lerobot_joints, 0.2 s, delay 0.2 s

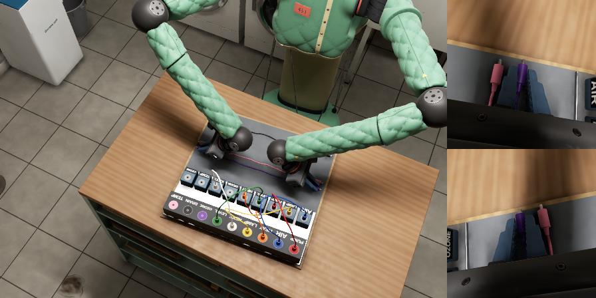R joints 109 26 -132 107 85 -96 -15, 725 -228 38, 1 -70 -71, -100 -1 0, 12. L joints 104 27 -126 106 83 -101 -14, 725 206 35, 1 70 -72, 100 -1 1, 12. Torso joints 660. Base. Camera 1513 183 1541, -47 -19 -86, -37 93 -1
{"right_j1.pos": 108.8, "right_j2.pos": 26.0, "right_j3.pos": -132.4, "right_j4.pos": 106.9, "right_j5.pos": 85.0, "right_j6.pos": -96.2, "right_j7.pos": -14.8, "right_grip.pos": 11, "left_j1.pos": 104.5, "left_j2.pos": 26.7, "left_j3.pos": -126.4, "left_j4.pos": 106.2, "left_j5.pos": 82.8, "left_j6.pos": -100.8, "left_j7.pos": -13.8, "left_grip.pos": 11, "t1.pos": 660.5, "forward.pos": 0.0, "left.pos": 0.0, "turn_left.pos": 0.0}

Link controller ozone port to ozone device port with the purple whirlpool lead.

{"right_j1.pos": 114.7, "right_j2.pos": 31.8, "right_j3.pos": -127.6, "right_j4.pos": 109.4, "right_j5.pos": 89.6, "right_j6.pos": -94.3, "right_j7.pos": -20.1, "right_grip.pos": 0, "left_j1.pos": 107.5, "left_j2.pos": 28.5, "left_j3.pos": -120.2, "left_j4.pos": 108.0, "left_j5.pos": 87.3, "left_j6.pos": -99.9, "left_j7.pos": -7.5, "left_grip.pos": 0, "t1.pos": 660.1, "forward.pos": 0.1, "left.pos": 0.0, "turn_left.pos": 0.0}
